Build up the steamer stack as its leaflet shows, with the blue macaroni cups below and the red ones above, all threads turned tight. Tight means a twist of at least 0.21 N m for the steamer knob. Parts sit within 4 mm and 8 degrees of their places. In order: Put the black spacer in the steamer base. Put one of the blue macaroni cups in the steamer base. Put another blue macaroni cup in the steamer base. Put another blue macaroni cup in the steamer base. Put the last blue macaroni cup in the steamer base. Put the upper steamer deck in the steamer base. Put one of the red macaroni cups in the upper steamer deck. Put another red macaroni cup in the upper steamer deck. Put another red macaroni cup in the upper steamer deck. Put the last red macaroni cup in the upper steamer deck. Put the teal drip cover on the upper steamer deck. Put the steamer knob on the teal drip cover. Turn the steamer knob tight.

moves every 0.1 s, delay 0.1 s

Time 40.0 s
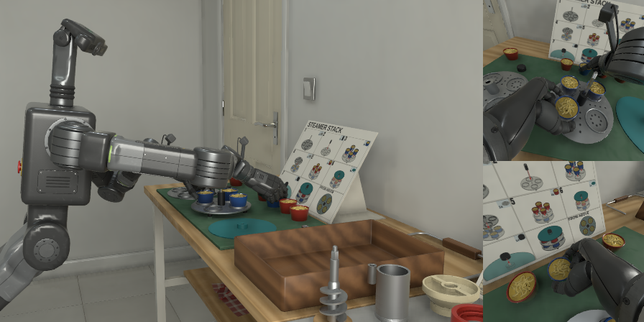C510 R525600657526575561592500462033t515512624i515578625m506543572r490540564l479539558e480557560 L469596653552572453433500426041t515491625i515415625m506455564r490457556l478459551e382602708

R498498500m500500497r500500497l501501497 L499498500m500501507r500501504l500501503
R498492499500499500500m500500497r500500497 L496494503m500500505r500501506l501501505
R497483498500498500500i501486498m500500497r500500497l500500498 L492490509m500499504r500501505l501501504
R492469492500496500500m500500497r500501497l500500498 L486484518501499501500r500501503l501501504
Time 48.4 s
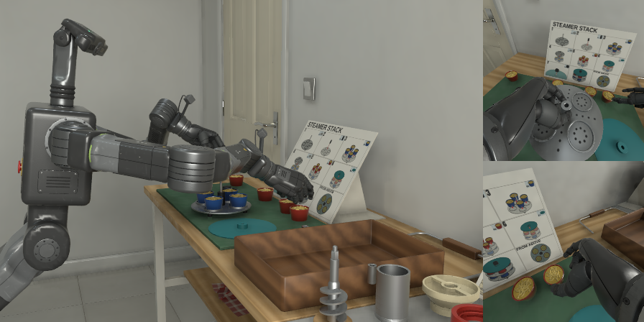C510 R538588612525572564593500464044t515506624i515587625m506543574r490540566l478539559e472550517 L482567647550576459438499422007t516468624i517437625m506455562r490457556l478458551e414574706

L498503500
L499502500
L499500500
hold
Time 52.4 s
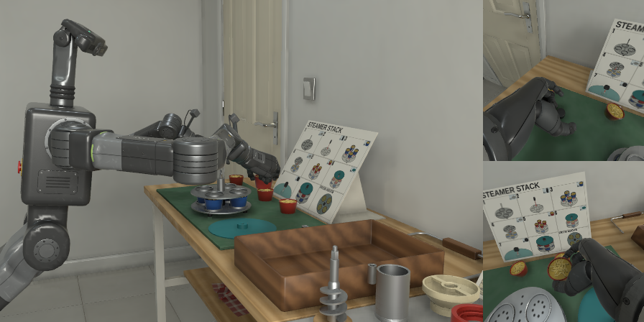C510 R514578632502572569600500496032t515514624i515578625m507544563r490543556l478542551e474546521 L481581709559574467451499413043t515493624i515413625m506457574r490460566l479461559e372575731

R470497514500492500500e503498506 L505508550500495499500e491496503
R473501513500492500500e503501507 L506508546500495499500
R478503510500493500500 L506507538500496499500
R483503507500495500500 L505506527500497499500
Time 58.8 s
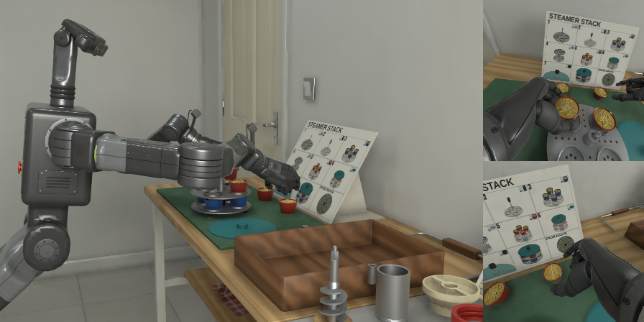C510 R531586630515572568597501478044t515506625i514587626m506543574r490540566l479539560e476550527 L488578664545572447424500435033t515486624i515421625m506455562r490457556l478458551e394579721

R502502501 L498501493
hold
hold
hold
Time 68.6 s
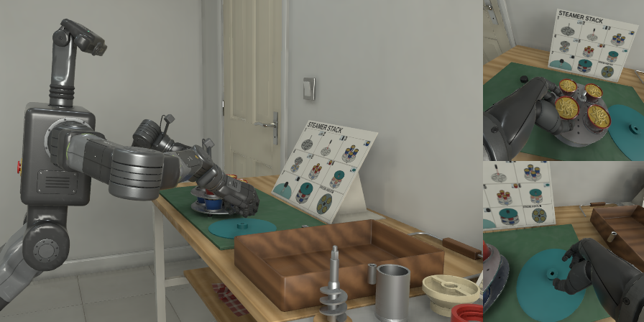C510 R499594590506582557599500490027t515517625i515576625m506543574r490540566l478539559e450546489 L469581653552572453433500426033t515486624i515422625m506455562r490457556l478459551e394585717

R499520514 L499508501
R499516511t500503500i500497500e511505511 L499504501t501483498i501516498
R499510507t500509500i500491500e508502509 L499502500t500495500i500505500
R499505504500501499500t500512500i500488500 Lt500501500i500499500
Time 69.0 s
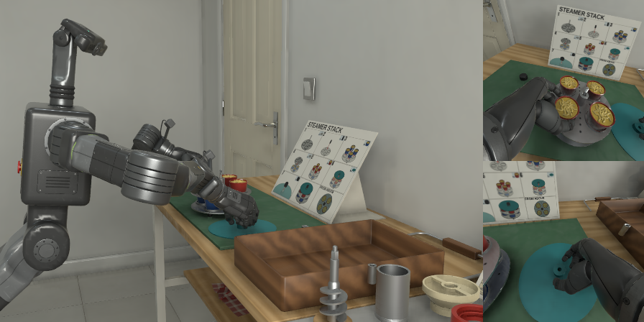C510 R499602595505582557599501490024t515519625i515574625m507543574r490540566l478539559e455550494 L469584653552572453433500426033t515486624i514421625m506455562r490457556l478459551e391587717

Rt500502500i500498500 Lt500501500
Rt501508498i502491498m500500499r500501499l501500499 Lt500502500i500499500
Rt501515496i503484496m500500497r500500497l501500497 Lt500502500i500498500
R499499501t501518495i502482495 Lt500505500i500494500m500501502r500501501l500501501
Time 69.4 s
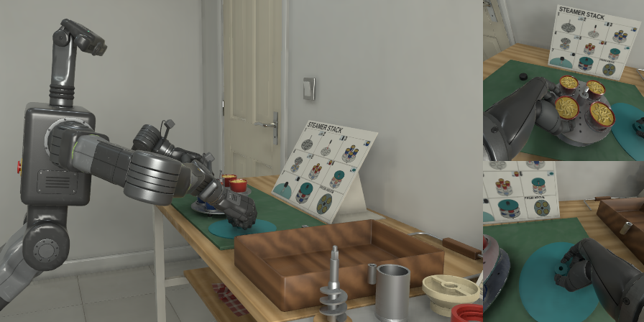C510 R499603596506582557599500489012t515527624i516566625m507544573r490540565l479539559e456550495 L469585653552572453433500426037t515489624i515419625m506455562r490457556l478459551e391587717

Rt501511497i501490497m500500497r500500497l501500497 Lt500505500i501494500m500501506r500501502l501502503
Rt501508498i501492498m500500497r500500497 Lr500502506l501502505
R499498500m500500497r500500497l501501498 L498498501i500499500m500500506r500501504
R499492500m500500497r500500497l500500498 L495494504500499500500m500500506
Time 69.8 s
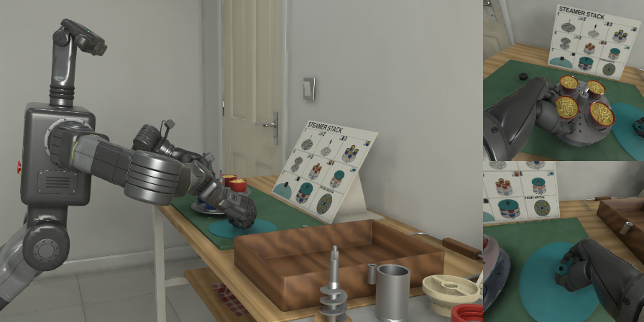C510 R499603596506582557599500489012t515528624i515566625m507544569r490540561l479539555e456550495 L469585653552572453433500426044t515493624i515413626m506456568r490459560l479461555e391587717

R499483501500499500500m500500497l500500498 L490489510500498500500r500502503l500500502
R498469503m500500497r500501497l500500498 L484480519500496500500m500500503r500502503
R497457506500498500500 L479474527500495501500t500498500i500502500r500500504l500500503e488481518
R495451511t501510497i501489497m500501498l500501499 L480474535500495501500t500492500i500508500e481477522
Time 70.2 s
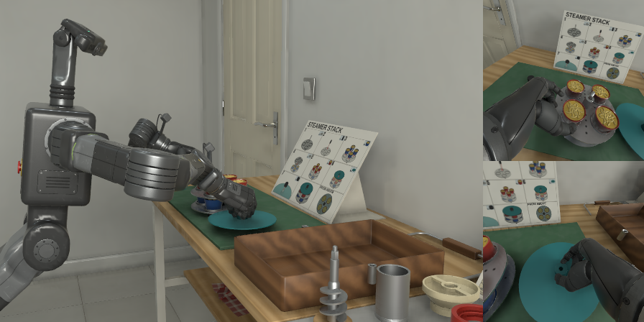C510 R499594597506582557599500490012t515528624i515566625m507544565r490540558l479540552e456548495 L464579658554572455436500423044t515494624i515413626m506456574r490461564l479461557e390585720

R494452516500498500500t501513497i501487496m500501498r499501499 L484479542501494501500t500499500i500501500e472479523
R492455523t501514496i502486495l500501499 L491486546501494501500t500492500i501507500m500500499r500500499l500500499
R490458529500498499500t502516495i503484495r500502499l500501499 L499493548501494501500t500497500i500504500m500500501r500500501l501500500
R488466535t502519495i503483495e524481531 L507503548501494501500t500497500r500500501
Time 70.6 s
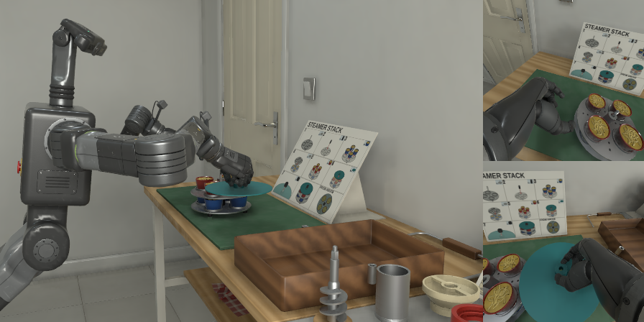C510 R496574605504582557600500493012t515528624i515565625m507545563r490541557l478541551e460542499 L459571677556573461443500418034t515487625i515420626m506456574r490460565l478461559e378576729

R486473540500498500500t502519494i503482494l500501500 L512510547501494501500t500501500m500500501l500500501
R484481544 L516516545501494501500t500493499i500509499m500500498r500500499l500500499
R484490546500498500500i503481494 L519520540500494501500t500499500i500501500m500500499r499500500l500500501
R484496547e521491551 L522523537501494501500t500496500i500503500r499500500l501500500
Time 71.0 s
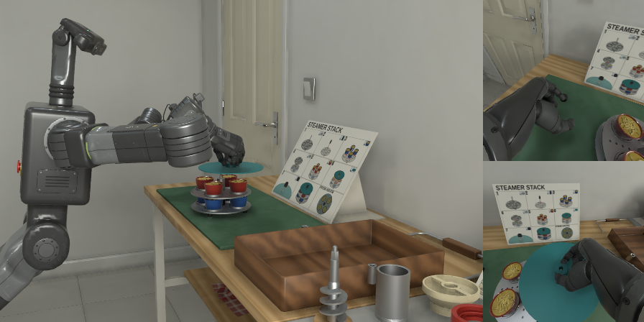C510 R490564622503582557600500495011t515529624i515566625m507545563r490543556l478542551e471535515 L465577697558575467450499413027t515483624i515426625m506456574r490460566l479461559e366573733

R484502545501499500500e517495549 L522525534501494501500t500501500i500496500m500500501r500500501l500500501
R486506538501498500500e511498542 L519524527501495500500
R488508531 L516520520501496500500
R492507520 L511514511501497500500
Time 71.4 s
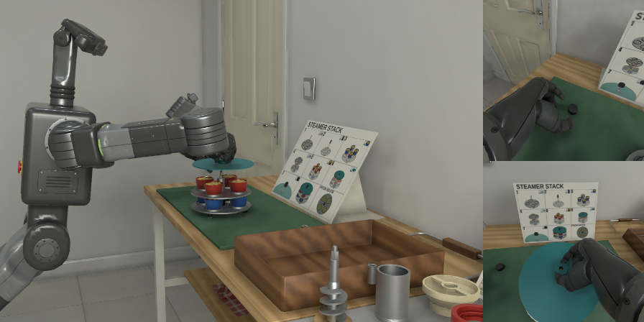C510 R484566641501582557600500498011t515529624i516566625m507545563r490543556l478542551e478532536 L474587712559576472457499410029t515483624i515423625m506456574r490460566l478461560e365576731

R495506510 L506509505
R498502503 L503503501500499500500
L501500500500499500500
hold
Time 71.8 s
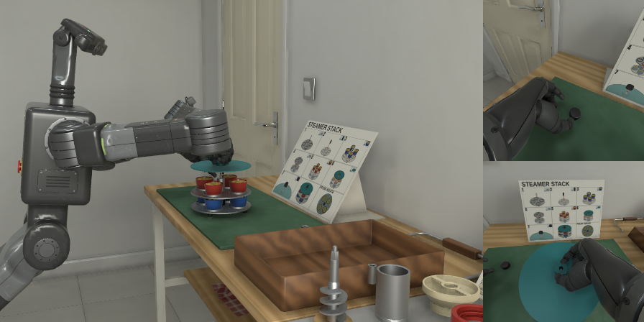C510 R483568646501582558600500498011t515529624i516566625m507545563r490543556l478542551e480534543 L477591715559576473459499409029t515484624i515423625m506456574r490460566l478461560e367578730

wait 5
L499498498
R500499497
L500498498
hold
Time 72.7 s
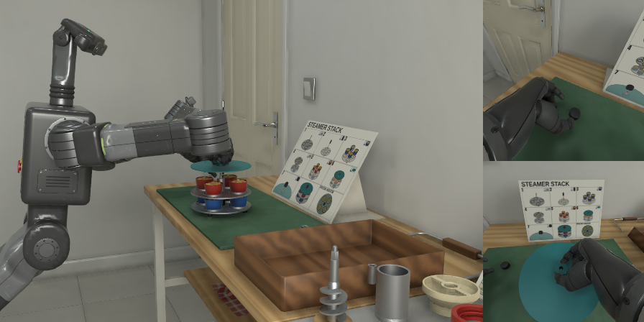C510 R483569646501582558600500498011t515529624i516566625m507545563r490543556l478542551e480534543 L477591714559576473460500409029t515484624i515423625m506456574r490460566l478461560e367578730

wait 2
R499499499
R499501499499500500500
R499504499
R499505499499500500500
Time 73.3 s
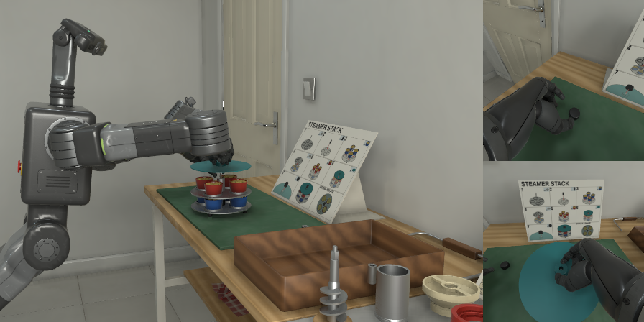C510 R483569646501582557600500498011t515529624i516566625m507545563r490543556l478542551e480534543 L477591714559576473460500409029t515484624i515423625m506456574r490460566l478461560e367578730

R499504499t503518495
R499504499
R499504499
R499503499
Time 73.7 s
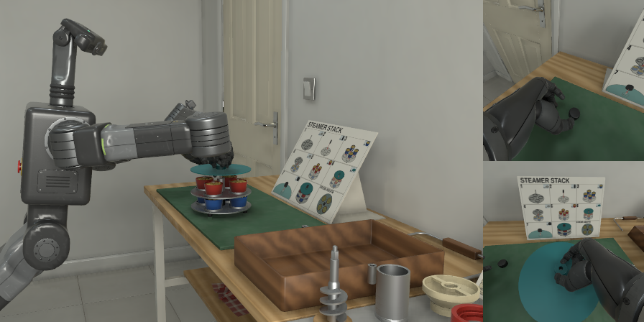C510 R483571646501583556600500498012t516528624i516565625m507545563r490543556l478542551e480535544 L477591714559576473460500409029t515484624i515423625m506456574r490460566l478461560e367578730

R500502499
hold
hold
hold
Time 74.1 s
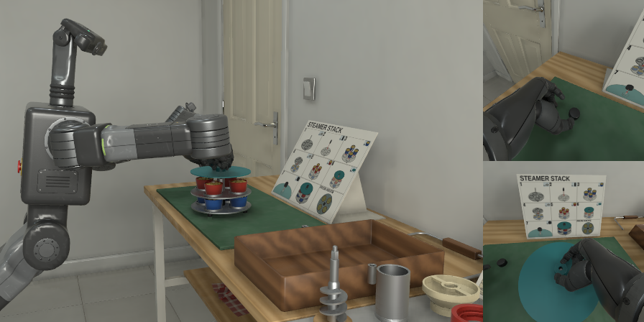C510 R483573646501583556600500498012t516528624i516565625m507545563r490543556l478542551e480536544 L477591714559576473460500409029t515484624i515423625m506456574r490460566l478461560e367578730

R499501498 L502503498
R499504498 L505509496
R499507499 L509516494e507507496
R499508499 L512520493501500500500
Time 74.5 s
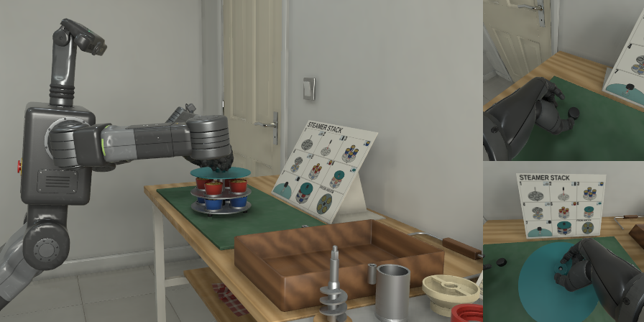C510 R483574646501583556600500498012t516528624i516565625m507545563r490543556l478542551e480537543 L478593714559576473460500409029t515484624i515423625m506456574r490460566l478461560e368580729

R499507499 L511519494
R500504499t501514496i501486496 L509516495t500497500i500502500
R499501499t500505499i500495499 L505510496t500491500i500508500
R499500499t500499500i500501500 L503505497t500488500i500512500
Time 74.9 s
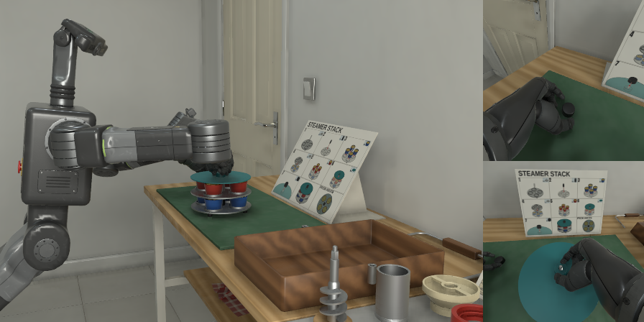C510 R483577646501582557600500498012t516528624i516565625m507545563r490543556l478542551e480539544 L483602712559576474460500409029t515483624i515423625m506456574r490460566l478461560e371584727

Rt500499500i501501500 Lt500499500i500502500
Rt500498500i501501500 Lt500493499i501508499m500500498r500500498l501500498
Rt500498500i500502500 Lt501486496i502514496m500500497r500500497l501500497
Rt500494500i500505500m500500502r500499501l500499501 Lt502480495i503519495m500500497r500500497
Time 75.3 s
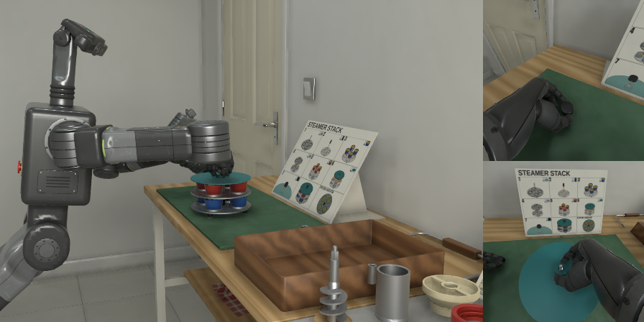C510 R483578646501582557600500498015t516526624i516568625m507545563r490543556l478542551e480539544 L484603711559576474460500409017t515476624i515431625m507456574r490460566l479461560e372585726

Rt500492500i500508500m500499506r500497503l500500503 Lm500500497r500500497l501500497
Rt499494500m500498507r500498506l501498505 Lt502481495i502518495m500500497r500500497
Ri499503500m499499507r500500505l500499503 Lm500500497r500500497l501500498
R500498498t499498500i499501500m499500505r500500503l501498503 Lm500500497r500500497l500500498
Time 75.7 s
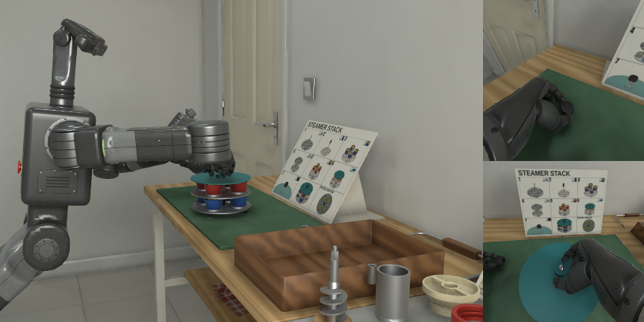C510 R483578646501582557600500498025t516519624i516575625m507543569r490540560l478541554e480539544 L484603711559576474460500409014t515473624i516433625m507456570r490460562l479461556e372585726

R500496494t500495500i500504500r500500502l501499503 L499493497500501500500
R500492489501499500500i500504500r500500502l501499503e498494487 L499485492500502500500m500500497r500499497l500500498
R502488479502499500500t500497500m500500501r500500502e495493474 L499474483500504500500
R505487469503498500500r500500502l500500501e491498461 L499468473500506500500i503518494m500500497l500499498
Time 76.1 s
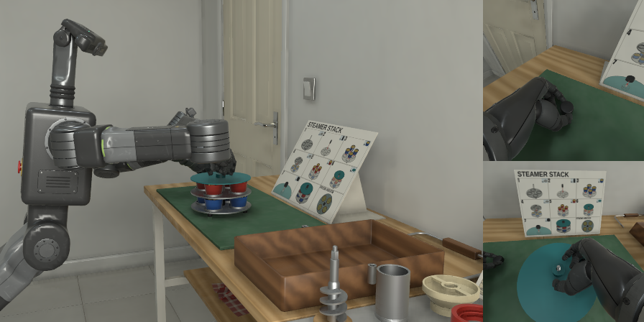C510 R483576644501582557600500498031t515515624i515579625m506543573r490540564l479539558e480538541 L484601710559576473458500409014t515473624i515433625m507456566r490460559l479461553e373584726

R507488463503498500500l500500501e487500453 L499465466501507500500
R509492462503498500500e483501453 L499467462500507500500m500499498r499499499l500499499
R510493462503498500500 L499468461500507500500
R510496461503499500500 L498471460500507500500
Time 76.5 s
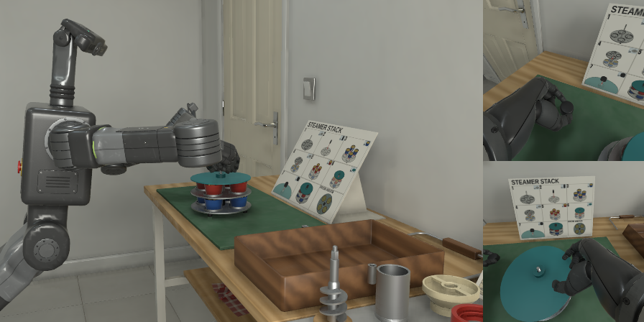C510 R486571629500580561600500501033t515513624i515580625m506543574r490540565l479539559e474537522 L484587696556576468450500413014t515473624i516433625m507456563r490459557l479460552e380581726

R510496461503499500500 L498472459500507500500r500498499l500499499e529493492
R510497462503498500500 L498473458500507500500e531491490
R510497462503498500500 L498476456500507500500e532492487
R511498462503498500500 L498478456500507500500e532492484
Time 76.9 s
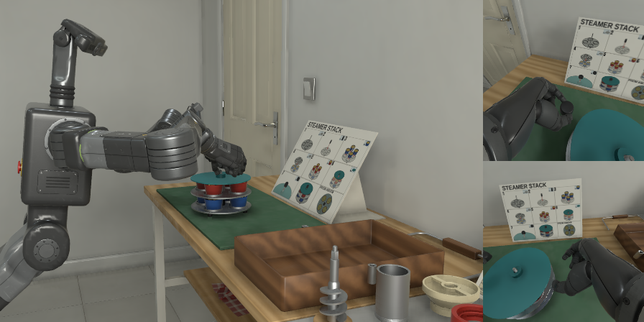C510 R491570612498577564600500503033t515513624i515580625m506543574r490540565l479539560e463540502 L483575678553576462441501419014t515473624i516433625m507455562r490457556l478459551e392578722

R511499462503498500500 L498482455500507500500e531493481
R510499463503499500500 L498486455500507500500e530494479
R508499468503499500500 L498494460499506500500e524498481
R506499474502499500500 L498500467499505500500e518501484
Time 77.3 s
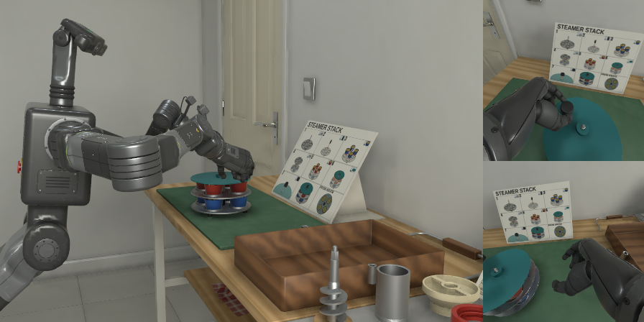C510 R496570596496574567600499506033t515513624i515580625m506543574r490540565l479539560e447542487 L482567658548576457433501426014t515473624i516433625m507455562r490457556l478459551e406575714

R504499483501499500500 L498502479500503500500e511501488
R502498491 L498502489500502500500
R501499496 L499502495
hold
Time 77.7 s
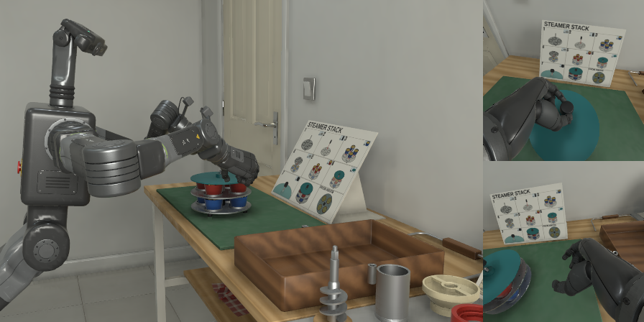C510 R498570587495572569600500507033t515513624i515580625m506543574r490540565l479539560e440542482 L482568647546576455430500429014t515473624i516433625m507455562r490457556l478459551e411576709

hold
hold
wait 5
R498499502 L498499502
R497499503
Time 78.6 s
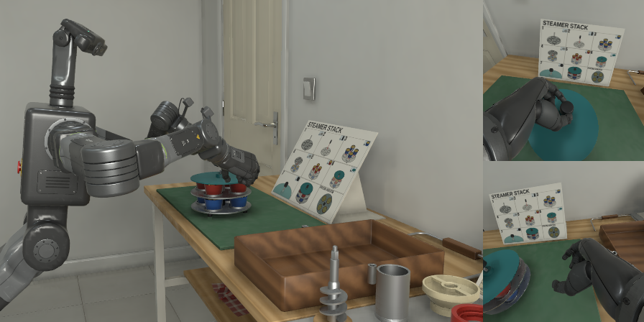C510 R498570587495572569600500507033t515513624i515580625m506543574r490540565l479539560e439543482 L482568647546576454429500429014t515473624i516433625m507455562r490457556l478459551e411576709

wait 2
R499498500
L499499501
L499501502
L498503502501500501500t503481494i502517495
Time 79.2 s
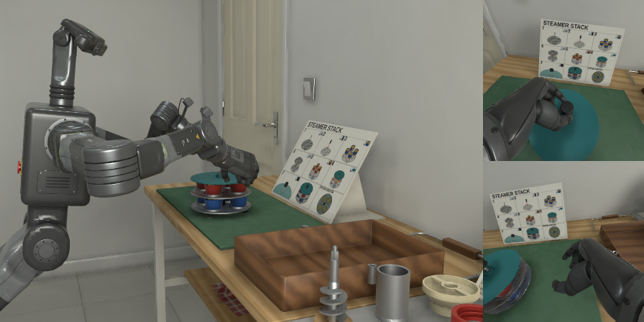C510 R498570588495572569600500507033t515513624i515580625m506543574r490540565l479539560e440542482 L482568647546576454429500429014t515473624i516433625m507455562r490457556l478459551e411576709

L498504502
L499505501
L499505501
L499504501
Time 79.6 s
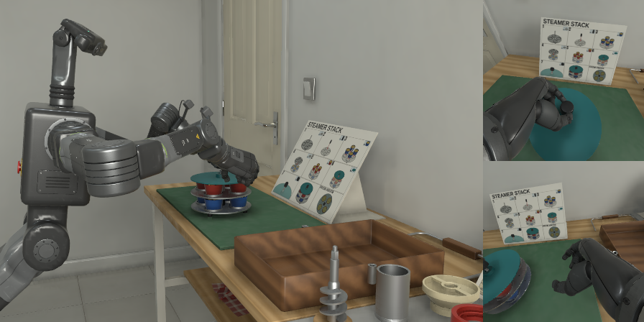C510 R498570588495572569600500507033t515513624i515580625m506543574r490540565l479539560e440542482 L482571648545577455429500429014t516473624i516433625m507455562r490457556l478459551e410577710

L498503500
L498503500
L499503501
hold
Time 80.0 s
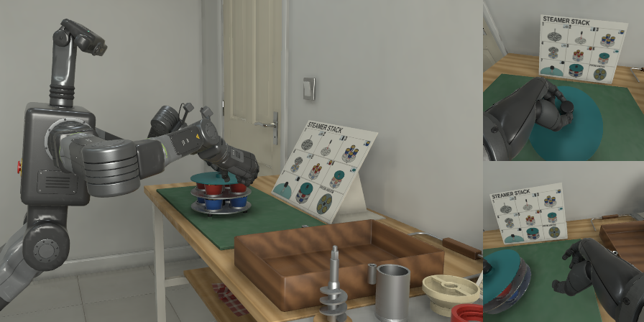C510 R498570588495572569600500507033t515513624i515580625m506543574r490540565l479539560e440542482 L482573648545577455429500429014t517473624i516433625m507455562r490457556l478459551e409578710

hold
Lt502484496i502515496
Lt501493499i501506499
Lt500501500i500499500
hold
Lt500501500i500498500
L499500500t500501500i500498500
Lt500504500i500496500m500500501
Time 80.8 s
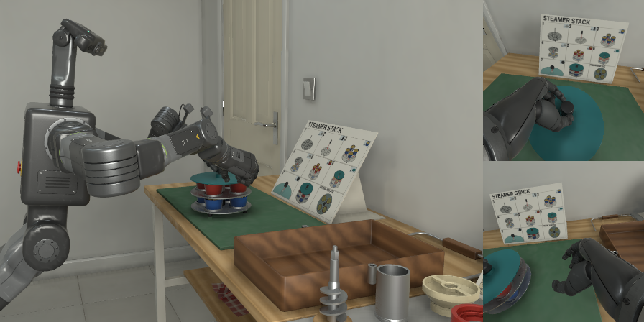C510 R498570588495572569600500507033t515513624i515580625m506543574r490540565l479539560e440542482 L482573648545577455429500429018t516476624i516431625m507455562r490457556l478459551e409578710

Lt500508500i500493500m500501505r500500503l500501503
Lt499506500i499494500m500502507r500501504l501503504
Lm500501507r500502507l501502506
Lm500500506r500501504l501500503
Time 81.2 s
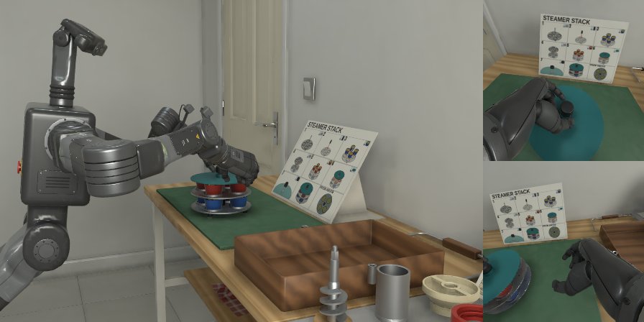C510 R498570588495572569600500507033t515513624i515580625m506543574r490540565l479539560e440542482 L482574648545577455429500429028t515483624i515424625m507457568r490458559l478461554e409579710

Lr500500503l500500502
Lm500500503r500500502l500500502
Lr500500502
Ll501500502
Lr500501501
Lr500501501l500500501
Rt500502500i500498500 Lt500502500i500498500r500501501
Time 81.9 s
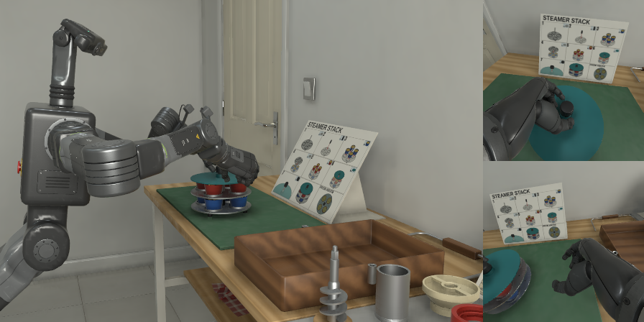C510 R498570588495572569600500507033t515513624i515580625m506543574r490540565l479539560e440542482 L482574648545577455429500429028t515483624i515423625m507457574r490459565l479461559e409579710

R498498504499498500500t500504500i500496500 L497497502t500503500i500496500
R498497508498496499500t500501500i500499500 L495494505t500503500
R497495515495492497500t500504500i500496500 L491491511
R495493522493488495500t500501500i499500500 L488490517499501499500
R494491527491485495500i500501500 L486492521
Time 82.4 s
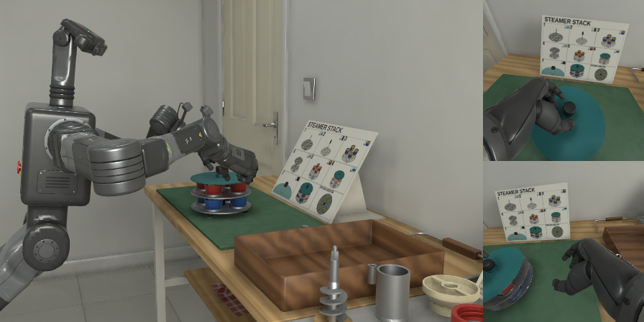C510 R497569591492575566599498514029t515516624i515577626m506543574r490540565l479539560e443542484 L480572650545577455429500429033t515486624i515420625m507457574r490460566l478461559e407578711

R494491528490484495500t500499500i500501500 L485494523499501499500e479496519
R494490528491484494500 L485495524
R494490528491484494500e525489524 L485496525499501499500
R494490528491484495500 L485497524499502499500
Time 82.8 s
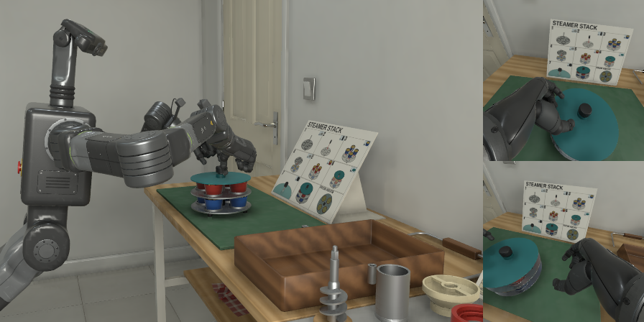C510 R495566602485584552593494537028t515517624i515577626m506543574r490540565l479539560e455540493 L474569659545576454428500430033t515486624i515420625m507457574r490460566l478461559e398577719

R494490528490484495500 L485498525
R494490528491485495500 L486499524499501500500
R494490528491485494500 L487499524499501499500
R493490528491484494500 L486500525499501499500
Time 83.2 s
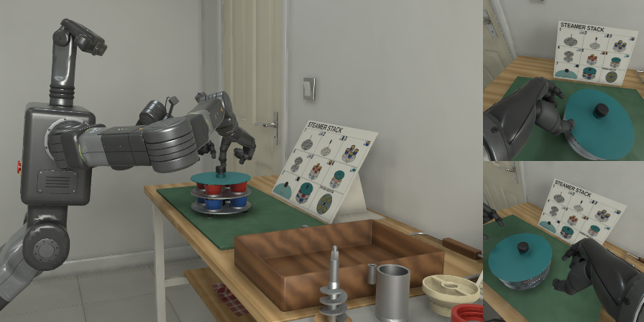C510 R493563614481592535581494559029t515516624i515577626m506543574r490540565l479539560e465535506 L468568670545575452427500432033t515486624i515420625m507457574r490460566l478461559e385576726

R493491528491484495500 L486500525499502499500
R493492528491485495500e515484536 L487500524
R493492527491485494500 L487501524
R493493527491484494500 L487501524499501499500
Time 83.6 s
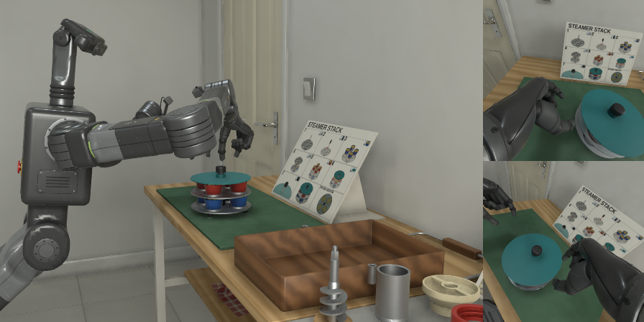C510 R490559625482597517564498577029t515516624i515577626m506543574r490540565l479539560e473529521 L463569681545574450425500433033t515486624i515420625m507457574r490460566l478461559e370574732

R492494528491484495500 L487500524
R492495528491485495500 L486500524499501499500
R492497527491485494500 L487501523e462478506
R493500523492486495500 L488500520500501499500e469478503
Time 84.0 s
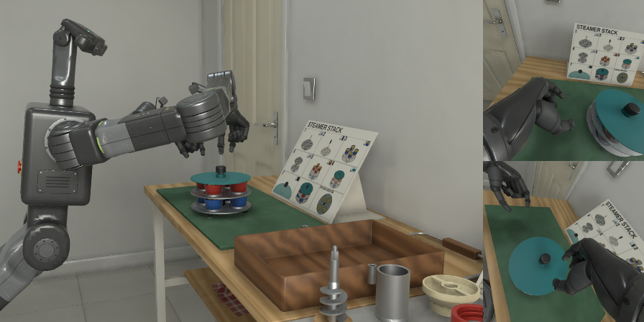C510 R488557637488599500544506590029t515516624i515577626m506543574r490540565l479539560e477524538 L457570691545573448425500434033t515486624i515420625m507457574r490460566l478461559e354569735

R493502519493488496500 L490499517e475482501
R495502513496492497500 L493499511500501500500
R497502507498495498500 L496499506
L498499502
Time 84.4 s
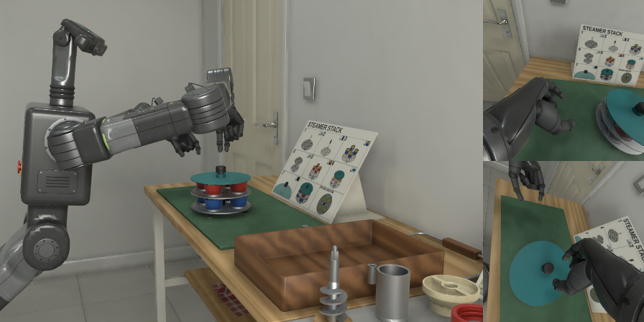C510 R485558646495599487528513595029t515516624i515577626m506543574r490540565l479539560e478521551 L453570699545572447424500435033t515486624i515420625m507457574r490460566l478461559e342561736

hold
R500499499500500500500
hold
R499499499
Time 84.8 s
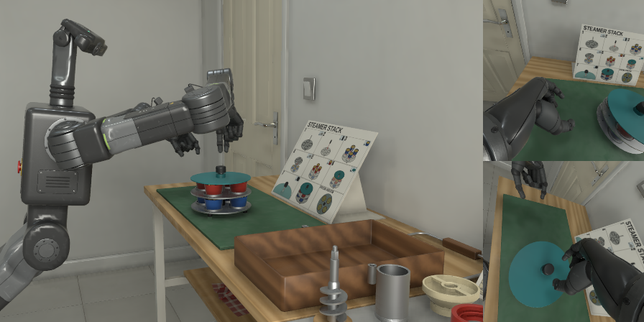C510 R485559647496599486526514596029t515516624i515577626m506543574r490540565l479539560e478522553 L453570700545572447424500436033t515486624i515420625m507457574r490460566l478461559e341559736

hold
hold
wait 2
R500499498
R501499497 L500498497
